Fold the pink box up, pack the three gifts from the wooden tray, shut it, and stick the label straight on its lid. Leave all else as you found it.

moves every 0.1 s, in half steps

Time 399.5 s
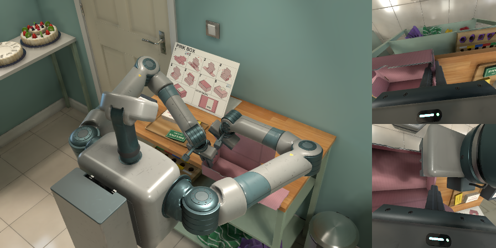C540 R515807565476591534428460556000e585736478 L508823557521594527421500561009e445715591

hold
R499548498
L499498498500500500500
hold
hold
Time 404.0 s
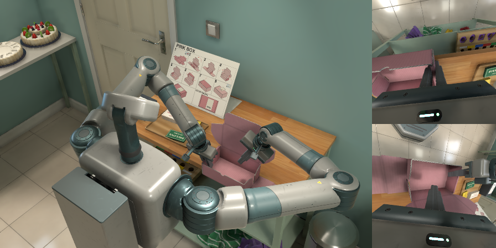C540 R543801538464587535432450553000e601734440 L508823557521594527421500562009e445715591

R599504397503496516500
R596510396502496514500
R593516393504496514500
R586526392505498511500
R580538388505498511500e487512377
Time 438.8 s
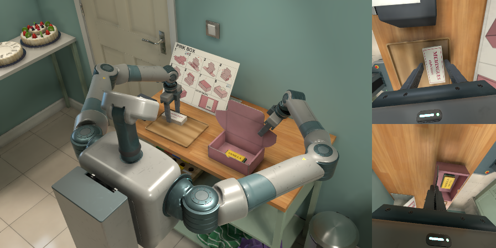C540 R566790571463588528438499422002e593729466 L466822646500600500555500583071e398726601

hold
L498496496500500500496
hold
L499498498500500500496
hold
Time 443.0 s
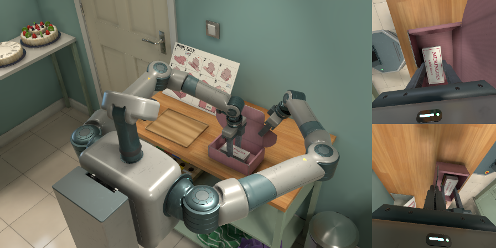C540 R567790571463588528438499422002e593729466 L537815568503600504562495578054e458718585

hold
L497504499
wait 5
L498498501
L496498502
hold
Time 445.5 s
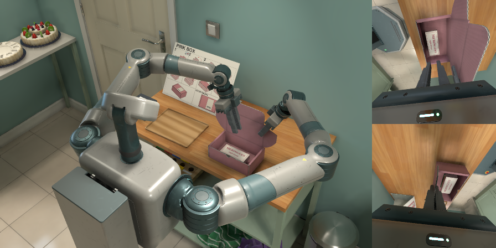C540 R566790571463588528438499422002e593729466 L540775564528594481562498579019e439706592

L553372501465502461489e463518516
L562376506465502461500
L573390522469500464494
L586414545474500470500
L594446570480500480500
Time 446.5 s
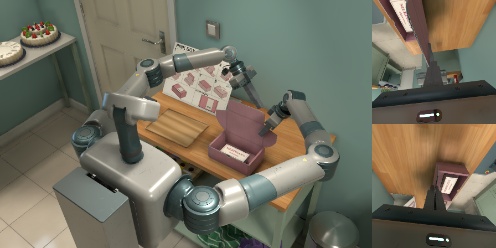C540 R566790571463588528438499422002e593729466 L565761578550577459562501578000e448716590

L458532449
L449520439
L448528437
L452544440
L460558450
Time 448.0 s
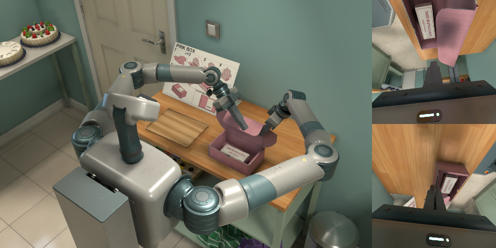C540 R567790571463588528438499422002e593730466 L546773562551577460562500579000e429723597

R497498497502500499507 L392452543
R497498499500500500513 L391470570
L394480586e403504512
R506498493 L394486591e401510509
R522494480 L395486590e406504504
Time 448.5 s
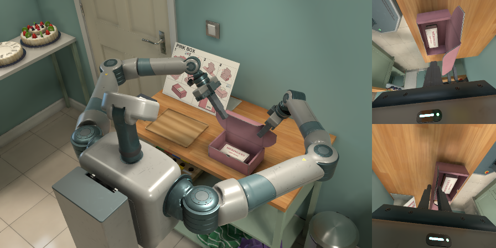C540 R567790571463588528438499422020e593730466 L526768576550577460562500579000e408721600

R537490466 L401492594500500500510e420510502
R548490459 L413500600500500500509e432514499
R550488456 L435516610500500500525e465522500
R551492458 L461534615e499528503
R545492463 L489550619499500503532e533534501
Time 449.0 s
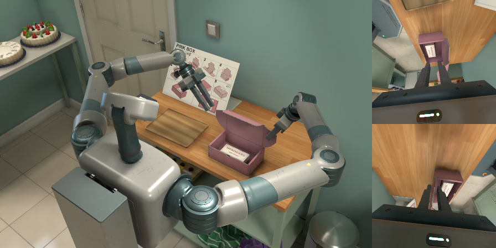C540 R576789563463588528438499422020e596729459 L512770597551576460562501579039e396723601

L509558619e562534501
L513554599e564528500
L510536563502500499500
hold
hold
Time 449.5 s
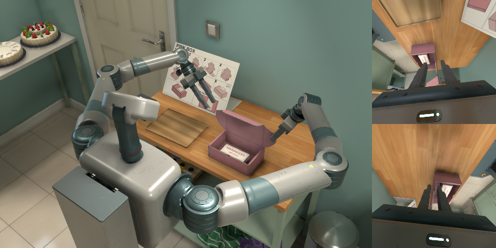C540 R578788561463588528438499422020e597729457 L514778612550576459562501578044e403728601

R498496496 L500498500
hold
hold
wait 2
L501498497
hold
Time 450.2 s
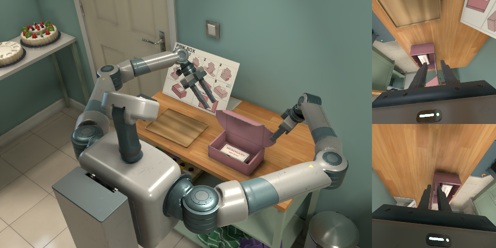C540 R578788561463588528438499422020e597729457 L514778612550576459562501578044e403728601

hold
L501498497
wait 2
R499498498502500499480 L511518486500500500496
L524538476500500500492
L537556466
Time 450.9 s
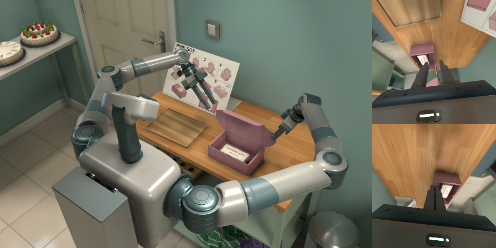C540 R578788561463588529438499422002e597729456 L515780611550576459562501578036e405729601

L541560464
L530546474
L516526482
hold
L500500496500500500464
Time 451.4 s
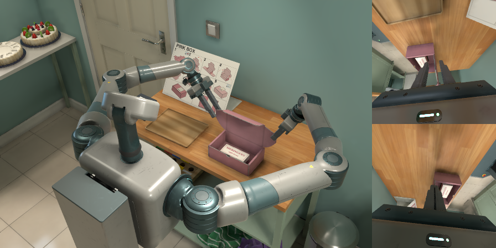C540 R579788561463588529438499422002e597729456 L521789606550576459562501578036e408734600

hold
hold
hold
R497498497500504500500 L498498496500498500500
R493498494500516500500 L496498491500484500500
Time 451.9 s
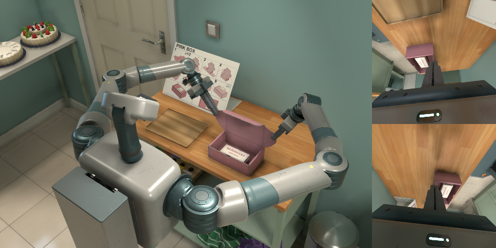C540 R579788561463588529437499422002e597729456 L521789606550576460562501579002e408734600

R489498490500532500500 L492498486500468500500e458488503
R485498485500544500500 L488498479500456500500
R482498484500550500500 L488498477500450500500
R480498485500552500500 L489498474500448500500
R479498487500554500500 L491498474500446500500
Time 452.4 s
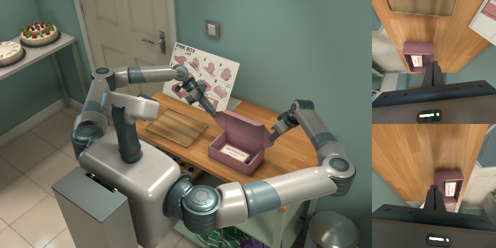C540 R576788559473588538417500444002e599727448 L519789603560577477536500593002e397730600

R479498487500554500500e509482472 L492500473500446500500
R477498488502554499500e505480482 L492500473500446500500
R475498489502552499500e503480488 L494500472500448500500
R476498491502552499500e501482497 L496500471500448500500e497480499
R474500492502554499500 L498500470500448500500e512488501
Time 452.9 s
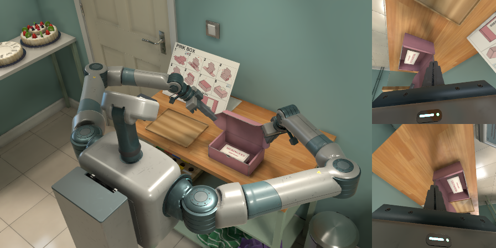C540 R572788557490588547403501476002e601723443 L518789599565576500501499600002e390724600

R475500493502554499500 L500500470501448497500e521498502
R475500493502554499500 L502502471501448497500e530508504
R476500495504552498500e497498519 L503502472501448497500e543520503
R475500498504552500500 L506502473501448497500
R476500500504552500500 L507502475500448496500
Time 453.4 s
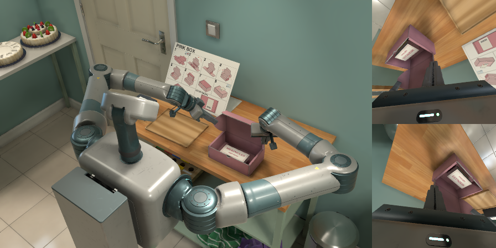C540 R567789556508587549401502512002e600722446 L518789593562574524466498594002e394726601

R474500501506554499500 L508502474502446495500
R474502501506552499500 L508502474501446493500
R474502501508552499500 L511504475503446492500
R475504502510552498500 L509504476504448489500e594534491
R474506501514550496500 L509506476508450488500
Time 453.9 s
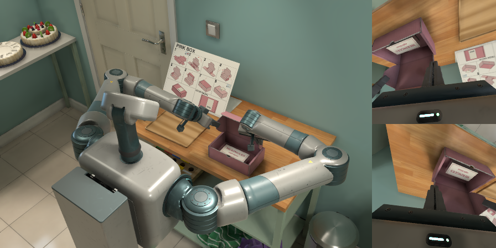C540 R563789557526584548411502546002e597724456 L520790589553571547435498576002e410733600

R474508501517548495500 L507510475511452484500
R474512496524540490500 L504514474515460480500
R474518492530532484500e478544545 L498520475522468475500
R478524486536518478500e485552526 L491526475528480470500
R479528481538508472500 L488530477535490469500
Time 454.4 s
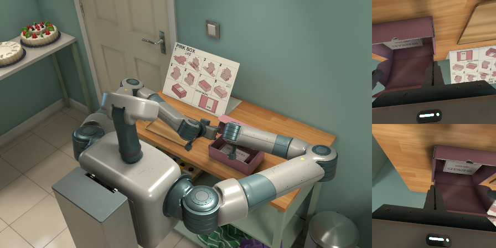C540 R559793556545571554424499565002e593731466 L521793585550555567419501559002e425743597

R481532478539502470500 L484532479538498468500e513576479
R483534477540498467500 L483534481541502469500e506574480
R485536480540496467500 L484536483544504470500e506572478
R487534481537496466500 L485536485542504471500e507572475
R489526485529498476500 L488526488530502478500
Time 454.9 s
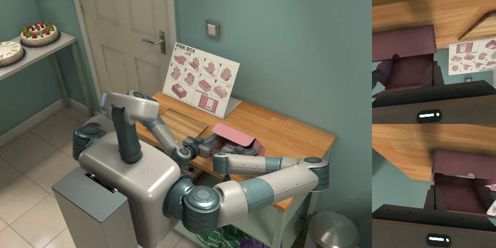C540 R556799552557543570423499564002e590745467 L518800582559523577421501561002e427758592

R492514491516498486500
hold
hold
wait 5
L497498499
hold
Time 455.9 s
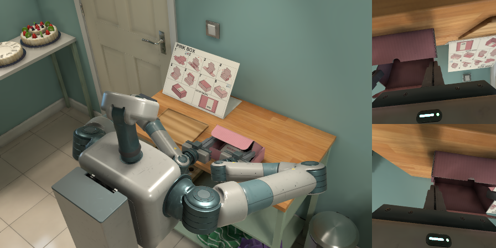C540 R556800552558538572422499563002e589750468 L517801581560518578421501561002e427762591

hold
R499498498500500500511
hold
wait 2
R494494492
R485488480
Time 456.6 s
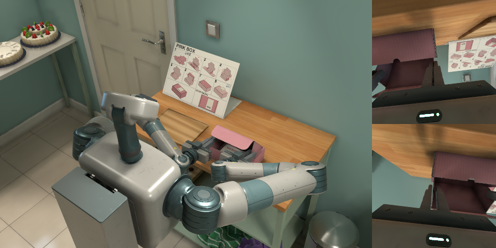C540 R556800551558538572422499563013e589750468 L517801581560518578421501561002e427762591

R476484469
R470480463e494504507
R479480463493498499500e503488501
R498482466480492500500e517458484
R515484469465488500503e530432469
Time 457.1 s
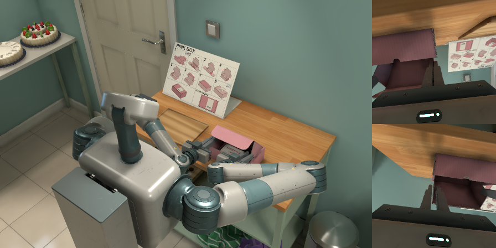C540 R552797545557540572422501562013e589749468 L517801581560518578421501561002e427762591

R526486471457484501500e537414455
R525486473454482500504e537406455
R524484476454478500500
R517480479454476500504
R512476484454474500500
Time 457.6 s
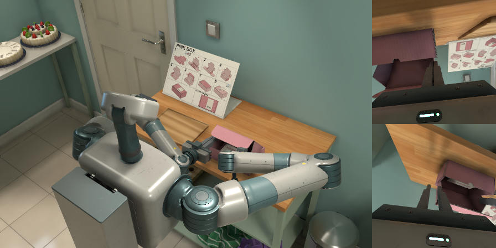C540 R557795541549560564415517549023e596732459 L517801581560518578421501561002e427762591

R505470487457472501504
R499466492459470501500
R493462494459468501506
R490462498461468500500
R488460499461466502505e492414491
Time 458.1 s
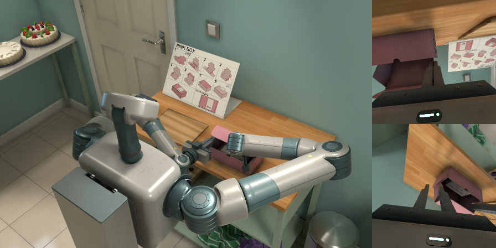C540 R557789539537576553407528525033e597714455 L517801581560518578421501561002e427762591

R487460499463466501500
R485458500463464501505
R485458500463464501500
R484460503463464501505
R483462505463464501500
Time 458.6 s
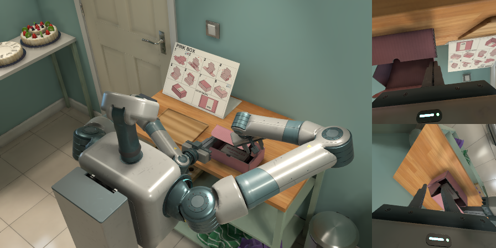C540 R555782539526588540405530495048e595700454 L517801581560518578421501561002e427762591

R478468510465462500504
R476472515467462499500
R473480523470460500504
R470488531471458500500
R467498539474456501503e470494561
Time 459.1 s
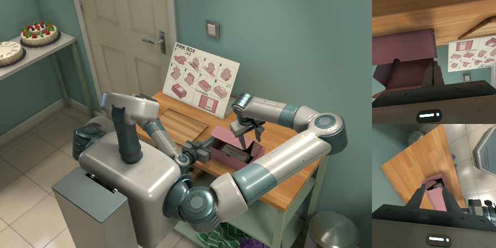C540 R551777543517595525410526465056e590694461 L517801581560518578421501561002e427762591

R464506547477454502500e468502567
R460512553479452503503
R457516556481452502500
R457520556483452501500
R458524558483454501500
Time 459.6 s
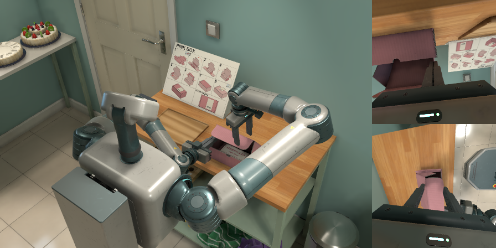C540 R544779553510598515426517435062e583695474 L517801581560518578421501561002e427762591

R463532551486462502500
R474540540491474500500
R487544530496486500496
R502544523e488530527
R513542525500498500488
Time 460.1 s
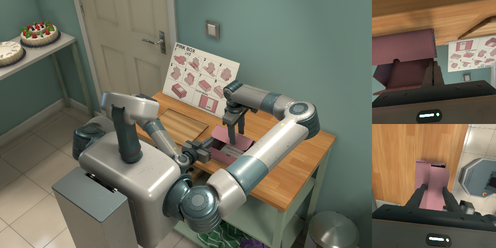C540 R539787561508599509438512422058e578701484 L517801581560518578421501561002e427762591

R521538528
R519536524
R514524518
hold
hold
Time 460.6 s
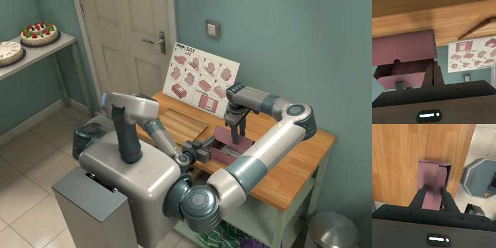C540 R542792565507599509439512422047e577705487 L517802581560519578420501561002e427762591

hold
R501502497502502499497 L498496496503502497511
R501502497502502499496
R499502498502502499490
hold
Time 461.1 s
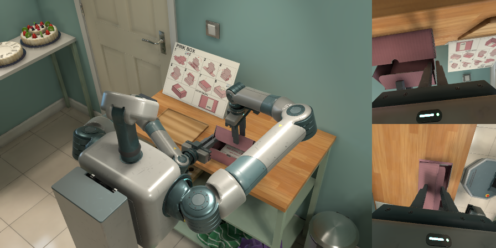C540 R542792566508599510439513422040e577704487 L517802581560518578421501561013e427762591

R499504498501502502505 L498496495
L488494483500500500500e489518496
L476492471e479536492
R501502497500502500500 L468490462e468552486
R501504497501502497500 L461488460e460556485
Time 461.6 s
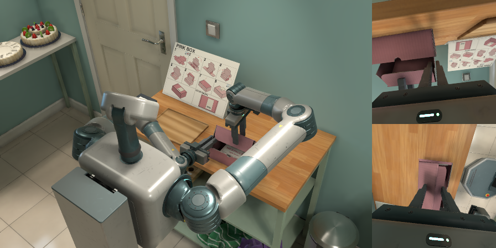C540 R542792565508599510439512422047e577705487 L515801578560518578421501561013e425766590

R497512493511502491500 L453488482e441548489
R492524486524502481500 L444488507502500499504e417532500
R487534481534502472500 L430482544503500501500e389496516
R487538480539500470500 L419474573506500504506e373460530
R487540481541500469500 L424468599512502512500e372428537
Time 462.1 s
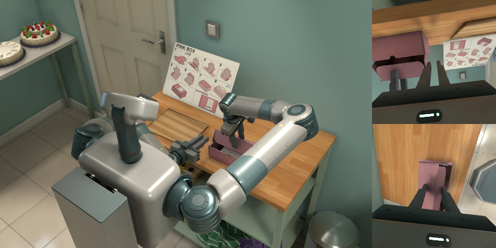C540 R541796564520595524441531426047e578704486 L504798581560517578421500561019e409770591

R486538484538500472500 L434466614520502520500e381412537
R487528486519500487500 L444470621525504528500e393406530
R490516487497500503500 L445472618530504533500e398410521
R490506487479500518500 L431478607533504536500e398416512
R490502487469500524505 L416484592534504537503e393428501
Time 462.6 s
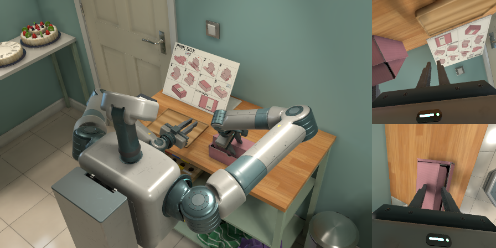C540 R539801561527590534444543429048e578705486 L492793603559515579424477561019e387753596

R490504487466500528500 L398490576534504537500e389438490
R490506487466500528504 L385494562534504537500e377448480
R489514485465500531500 L374498551533504536500e368454469
R489520485466500528500 L367502541533504536500e362466456
R490526487470500526500 L364504538533504536500e356476441
